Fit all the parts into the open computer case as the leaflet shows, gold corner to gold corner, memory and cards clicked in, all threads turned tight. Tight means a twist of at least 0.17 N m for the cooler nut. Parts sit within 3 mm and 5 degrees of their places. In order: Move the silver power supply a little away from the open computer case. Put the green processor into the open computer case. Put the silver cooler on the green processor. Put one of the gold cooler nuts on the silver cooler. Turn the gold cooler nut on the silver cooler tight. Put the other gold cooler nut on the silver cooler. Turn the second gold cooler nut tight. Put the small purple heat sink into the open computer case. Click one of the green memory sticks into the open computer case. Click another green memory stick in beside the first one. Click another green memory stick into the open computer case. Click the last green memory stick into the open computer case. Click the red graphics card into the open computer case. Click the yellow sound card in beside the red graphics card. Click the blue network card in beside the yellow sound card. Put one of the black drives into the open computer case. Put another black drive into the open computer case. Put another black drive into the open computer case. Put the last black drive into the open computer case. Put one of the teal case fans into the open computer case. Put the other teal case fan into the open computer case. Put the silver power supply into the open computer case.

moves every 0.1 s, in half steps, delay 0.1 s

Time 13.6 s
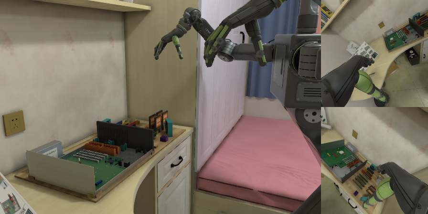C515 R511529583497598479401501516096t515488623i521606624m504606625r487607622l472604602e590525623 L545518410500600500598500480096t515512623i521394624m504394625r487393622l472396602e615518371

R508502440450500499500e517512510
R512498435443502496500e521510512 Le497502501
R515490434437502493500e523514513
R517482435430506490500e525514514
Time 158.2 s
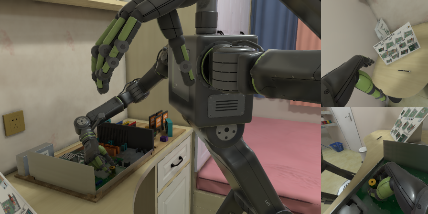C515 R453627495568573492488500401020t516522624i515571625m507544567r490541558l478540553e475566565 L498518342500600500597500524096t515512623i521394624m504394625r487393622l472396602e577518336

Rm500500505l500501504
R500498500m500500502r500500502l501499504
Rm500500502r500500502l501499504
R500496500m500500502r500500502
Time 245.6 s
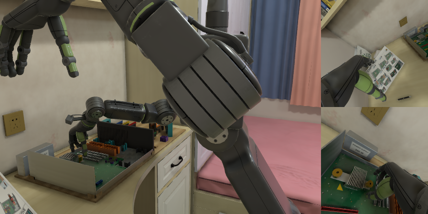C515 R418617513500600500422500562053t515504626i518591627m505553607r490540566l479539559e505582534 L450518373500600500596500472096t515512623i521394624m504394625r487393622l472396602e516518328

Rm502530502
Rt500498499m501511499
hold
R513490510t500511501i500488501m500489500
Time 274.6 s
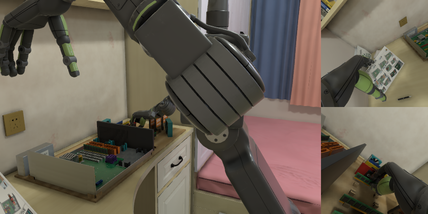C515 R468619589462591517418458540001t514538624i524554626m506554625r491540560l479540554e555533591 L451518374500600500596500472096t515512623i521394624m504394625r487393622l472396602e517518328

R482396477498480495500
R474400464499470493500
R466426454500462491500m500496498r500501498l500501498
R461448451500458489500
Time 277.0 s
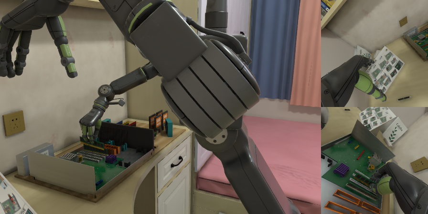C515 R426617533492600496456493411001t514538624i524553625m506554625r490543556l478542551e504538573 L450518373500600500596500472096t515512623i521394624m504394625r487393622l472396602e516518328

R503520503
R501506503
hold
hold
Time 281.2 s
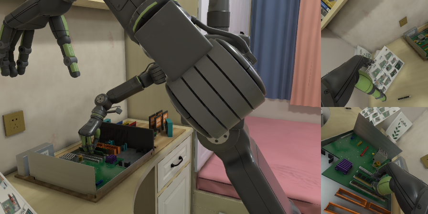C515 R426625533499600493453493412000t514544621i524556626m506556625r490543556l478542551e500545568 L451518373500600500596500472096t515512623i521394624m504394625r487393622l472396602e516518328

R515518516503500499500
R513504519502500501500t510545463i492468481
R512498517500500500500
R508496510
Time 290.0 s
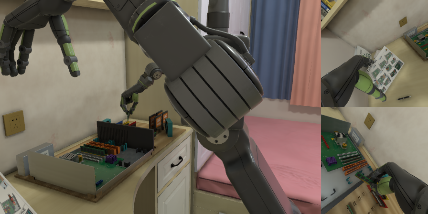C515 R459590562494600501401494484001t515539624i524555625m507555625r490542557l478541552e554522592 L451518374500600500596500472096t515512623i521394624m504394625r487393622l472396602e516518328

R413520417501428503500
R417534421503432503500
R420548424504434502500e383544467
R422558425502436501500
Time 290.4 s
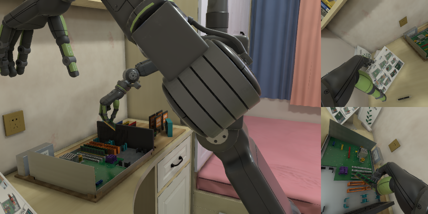C515 R442596546493600499419494442001t515539624i524555625m507555625r490542556l478542551e533522589 L450518374500600500596500472096t515512623i521394624m504394625r487393622l472396602e516518328

R424566426501436503500
R439570437500446504500
R460570458498464504500
R480558480501480503500
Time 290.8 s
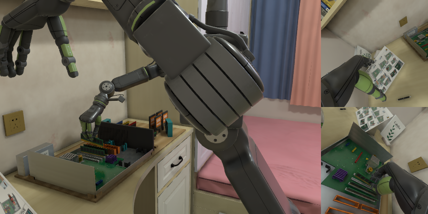C515 R427611531493600496451493413001t515539624i524555625m507555625r490542556l478542551e509538577 L450518374500600500596500472096t515512623i521394624m504394625r487393622l472396602e517518328

R496542494
R501522503
R503508503
hold
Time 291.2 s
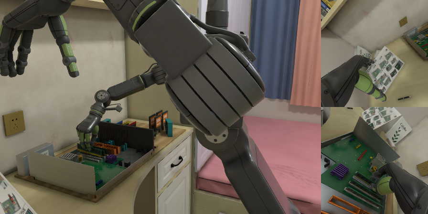C515 R425619529493600496456493410001t515539624i524555625m507555625r490542556l478542551e504546570 L451518374500600500596500472096t515512623i521394624m504394625r487393622l472396602e517518328

hold
hold
hold
hold
R505496502t500509497r500501500
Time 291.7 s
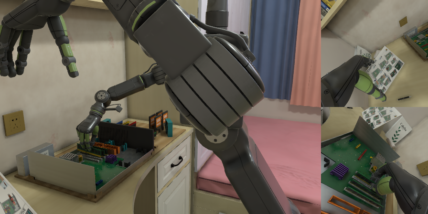C515 R425620529492600496456493410001t515539624i524555625m507555625r490542556l478542551e504546570 L450518373500600500596500472096t515512623i521394624m504394625r487393622l472396602e517518328

hold
hold
hold
R501502503
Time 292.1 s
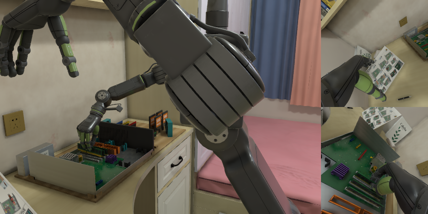C515 R425619529492600496456493410001t515539624i524555625m507555625r490543556l478542551e504546571 L450518374500600500596500472096t515512623i521394624m504394625r487393622l472396602e517518328

R500504504499498502500e496498498
R501506503
R502506501
R504506500
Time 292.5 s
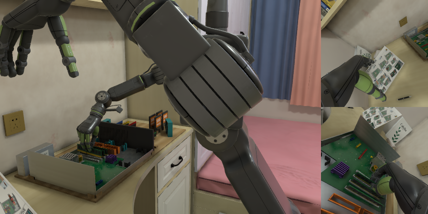C515 R425621530492600496457493410001t515539624i524555625m507555625r490543556l478542551e504546571 L450518374500600500596500472096t515512623i521394624m504394625r487393622l472396602e516518328

R502506501
R501506503499500497500
R499504502496500494500
R499504502496500494500
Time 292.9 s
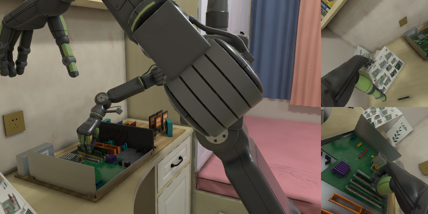C515 R425622530494600495457493410001t515539624i524555625m507555625r490543556l478542551e503547569 L450518373500600500596500472096t515512623i521394624m504394625r487393622l472396602e516518328

R499504502498500495500
R501502503
R503500503499500497500
hold
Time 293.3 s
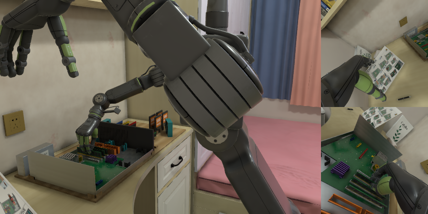C515 R424623530497600494456493410000t515540624i524555625m507555625r490543556l478542551e501548567 L450518373500600500596500472096t515512623i521394624m504394625r487393622l472396602e516518328

hold
Rt500514494i499493497m499492496l501499501
Rt503531484i497484493m498483491r500499501
R506506507t508546467i494475487m497474483
R507512510t509549462i493473485m497472481
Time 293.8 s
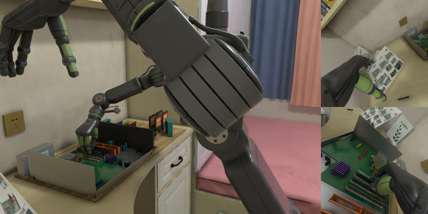C515 R425623530497600493456493410000t515541623i526554625m506554625r490542557l479541552e501548567 L450518373500600500596500472096t515512623i521394624m504394625r487393622l472396602e516518328

R508520510503500499500r500501499
R510528511503500497500i493472484l500500499
R509534513i493471483m497471480
R509538513504500495500t510548462m497472481
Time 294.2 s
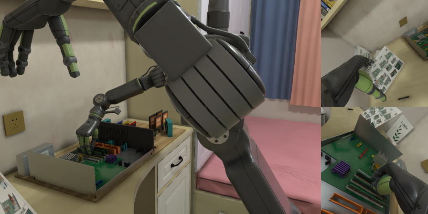C515 R425624530497600493456493410000t514543622i523555625m506555625r490543556l478541551e501549567 L451518373500600500596500472096t515512623i521394624m504394625r487393622l472396602e516518328

R508540510
R507538508
hold
hold
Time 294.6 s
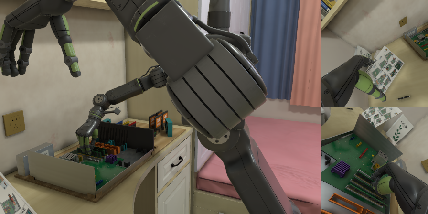C515 R424624530497600494456493411000t515542622i524555625m507555625r490543556l478541551e501549566 L451518373500600500596500472096t515512623i521394624m504394625r487393622l472396602e516518328

Rt510548461i493472484
hold
R507536508
R506524505502498496500
R505512502501500498500
R504500502500500500500
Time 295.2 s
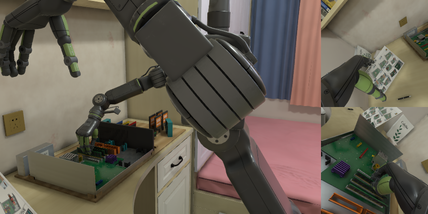C515 R425624530498600494456493410000t515542622i524555625m507555625r490543556l478541551e501549566 L451518373500600500596500472096t515512623i521394624m504394625r487393622l472396602e516518328

R502490501
R503488499
hold
hold
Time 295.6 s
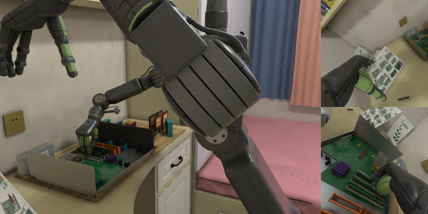C515 R425624530498600494456493410000t515542623i524555625m507555625r490543556l478541551e501549567 L450518374501600500596500472096t515512623i521394624m504394625r487393622l472396602e516518328

hold
Rt507540474i495478489m498478487
Rt502515494i498492497m499492496
R502490501499500502500t500499500i500501500m500501500
Rt500497500i500503500m501503500
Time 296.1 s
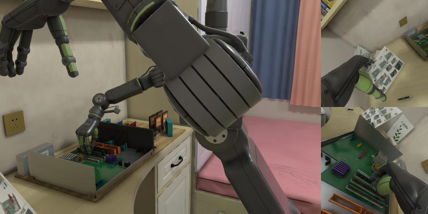C515 R425623530498600494456493410000t514541623i524555625m506555626r490543556l478541551e502549567 L450518374500600500596500472096t515512623i521394624m504394625r487393622l472396602e517518328

hold
hold
R502494501i500499500
R502472501500502500500e502480510
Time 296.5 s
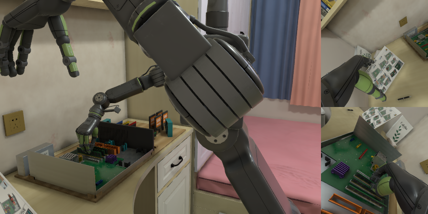C515 R425622530497600493456493410004t515539623i524558625m507558625r490543556l478541551e502548568 L450518374500600500596500472096t515512623i521394624m504394625r487393622l472396602e516518328

R508448506500506500500t500499501i500499500r500499502l500499501e513462525
R538442533500526500500t500498501m499500500r500500504l501497503e554450560
R571448556500548500500i500501500r500499504l500498505e596442583
R589450569500560500500t501498501r500497504e615432581
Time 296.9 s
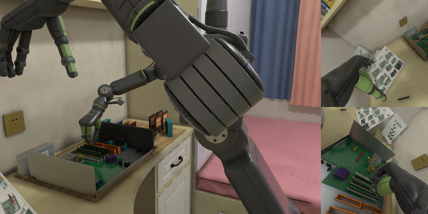C515 R432611536496600495439494421005t514537624i524557625m506558626r490542560l479539554e513537580 L450518373501600500596500472096t515512623i521394624m504394625r487393622l472396602e517517328

R593450571500562500500r500498504l500500502e616428564
R591452565498562499500r500499505l501500502
R587458559496560498500e618466531
R588466562496562498500e628492518
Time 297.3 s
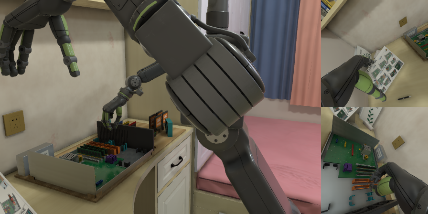C515 R449602550494600497413493452007t515536624i524558625m506558626r490540564l479539557e533526590 L451518374500600500596500472096t515512623i521394624m504394625r487393622l472396602e517518328

R595476572499568497500l500500502
R595500576500568500500
R591528574500566500500
R584552567500560500500l500500501
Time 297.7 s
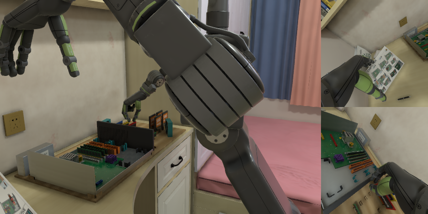C515 R472601567493600500400493506007t515536624i524558625m506558626r490540566l479539559e566525591 L451518374500600500596500472096t515512623i521394624m504394625r487393622l472396602e516518328

R572566559500554500500
R558566546500544500500
R544558538500534500500
R529544524500522500500
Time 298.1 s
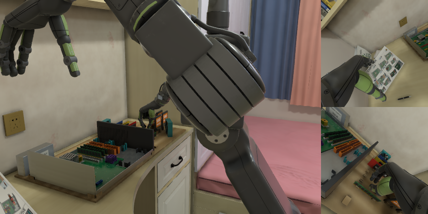C515 R485613577493600502407493536007t515536624i524558625m506558626r490540566l479539559e571525590 L451518374500600500596500472096t515512623i521394624m504394625r487393622l472396602e516518328

R516530514500512500500
R506516505501506498500
hold
R500500500
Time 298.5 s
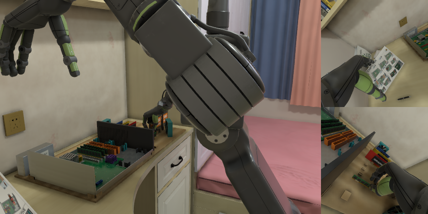C515 R488619580494600503411493544007t515536624i524558625m506558626r490540566l479539559e570526590 L451517374500600500596500472096t515512623i521394624m504394625r487393622l472396602e516518328

hold
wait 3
R496500498
hold
hold
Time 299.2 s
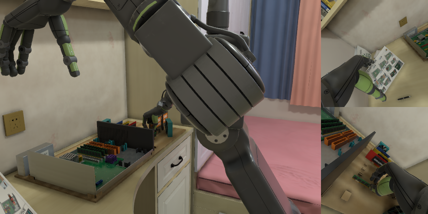C515 R488619579494600503410493544007t515536624i524558625m506558626r490540566l479539559e570526590 L451518374500600500596500472096t515512623i521394624m504394625r487393622l472396602e516518328

hold
R502518501499502502500t500499500i500501500m500501500
R502534501
R500532500
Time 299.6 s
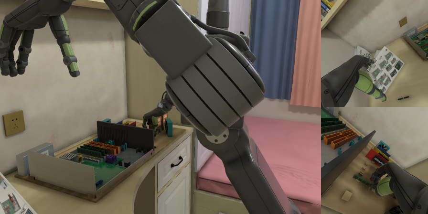C515 R488622579493600502411493545008t515535625i524558625m506558626r490540566l479539559e568527590 L451518374500600500596500472096t515512623i521394624m504394625r487393622l472396602e516518328

R500522500
R500510500
R500502500
hold
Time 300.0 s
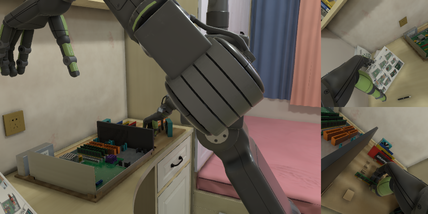C515 R488626579493600502411493545009t515535625i524559625m506559626r490540566l479539559e565529591 L451518374500600500596500472096t515512623i521394624m504394625r487393622l472396602e516518328

hold
Rt500506500i500496500m500495500
hold
Ri500495500m500494500
Rt500501499i500495500m500499499
Rt500506498i499499499m500497498
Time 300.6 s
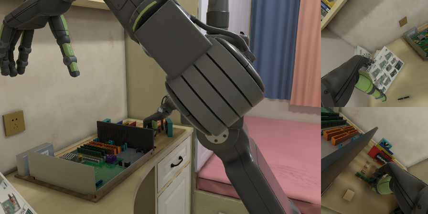C515 R488626579493600502411493545002t515538625i524556626m506555626r490540566l479539559e565529591 L451518374500600500596500472096t515512623i521394624m504394625r487393622l472396602e516518328

Rt501511496i499498498m500496497r500500498l500501498
Rt501515495i499496497m500494497r500500497l501500497
R500498500i499495498l501501497
R500494500t501512496r500500497l501501497
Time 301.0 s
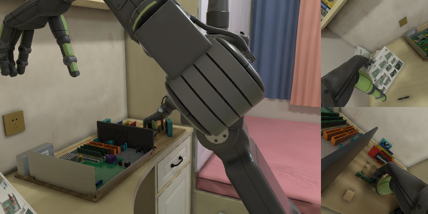C515 R488626579493600502411493545001t515540624i524555625m507555625r490540564l479539558e565529591 L451518374500600500596500472096t515512623i521394624m504394625r487393622l472396602e516518328

R500480500r500500497
R500464500l500500498
R497444497498498499500r500500497l500500498
R492428494500496500500
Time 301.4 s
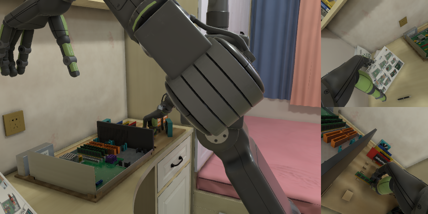C515 R488622579493600502411493545000t515540624i524555625m507555625r491540561l479540555e568527590 L451518374500600500596500472096t515512623i521394624m504394625r487393622l472396602e516518328

R486406487500490500500r499501497l500501498
R475388478501482498500
R454394461501468498500
R435416444501454498500r500501499l500501499
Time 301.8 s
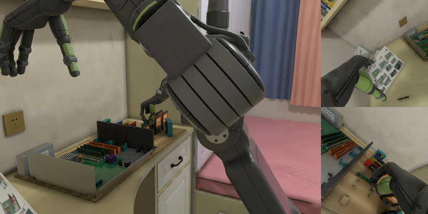C515 R484602577493600502408493538000t515540624i524555625m507555625r490541558l479541552e576523589 L451517374500600500596500472096t515512623i521394624m504394625r487393622l472396602e516518328

R415452431502442501500
R403482423502434501500e401510519
R400500420502432501500r500501499l500500499e382506513 Le497504501
R403510419504432502500
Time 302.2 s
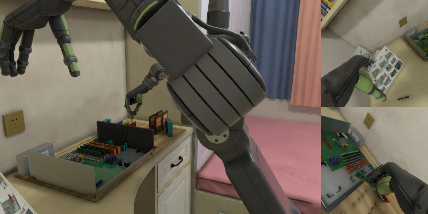C515 R467590562493600500400493497000t515540624i524555625m507555625r490542557l478542551e562525591 L451517374500600500596500472096t515512623i521394624m504394625r487393622l472396602e517517328

R407524420504432502500
R408534421503434503500
R409546424503436503500
R412552427502438501500
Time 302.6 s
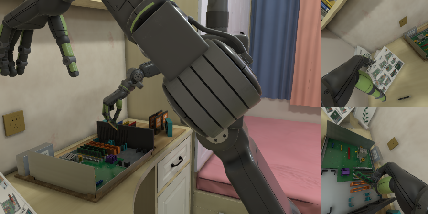C515 R445595544493600499415493448000t515540624i524555625m507555625r490543556l478542551e534527590 L450518374500600500596500472096t515512623i521394624m504394625r487393622l472396602e516518328

R416556429501440503500
R424560435500444504500
R449562453500460504500
R472562474501478503500
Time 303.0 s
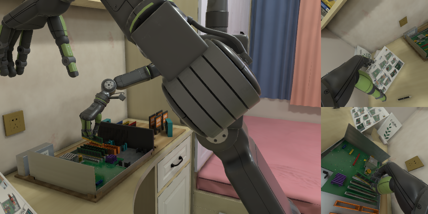C515 R426608529493600496447493416000t515540624i524555625m507555625r490543556l478542551e508540576 L450518374500600500596500472096t515512623i521394624m504394625r487393622l472396602e516518328

R491548491501490503500
R500532500
hold
R503502503
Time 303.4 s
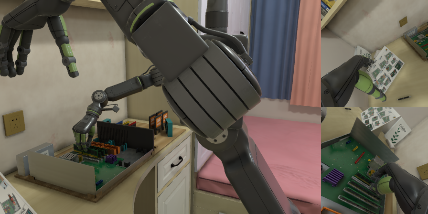C515 R422620525492600495456492410000t515540624i524555625m507555625r490543556l478542551e502549568 L450518374500600500596500472096t515512623i521394624m504394625r487393622l472396602e516518328

R501498503
hold
hold
R504500502500498500500
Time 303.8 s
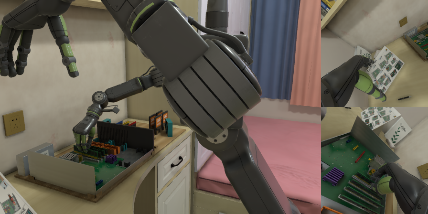C515 R422620525492600495456492411000t515540624i524555625m507555625r490543556l478542551e502549568 L450518373500600500596500472096t515512623i521394624m504394625r487393622l472396602e516518328

R505504504500496500500e495496498
R505506504e495498498
R502504501
R503506499
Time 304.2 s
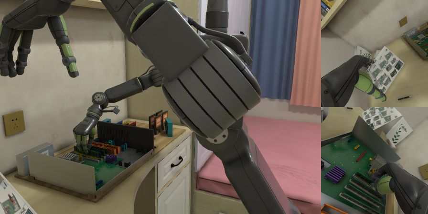C515 R422621525492600495457492410000t515540624i524555625m507555625r490543556l478542551e501548568 L450518374500600500596500472096t515512623i521394624m504394625r487393622l472396602e516518328

R502506501
R501506503499500497500
R499504502496500494500
R499504502496500494500
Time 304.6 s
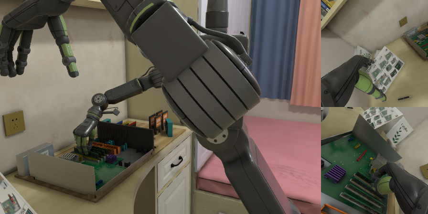C515 R422623525494600495457492410000t515540624i524555625m507555625r490543556l478542551e500550566 L450518373500600500596500472096t515512623i521394624m504394625r487393622l472396602e516518328

R499504502498500495500
Rt502511496
R504500502499500497500
hold
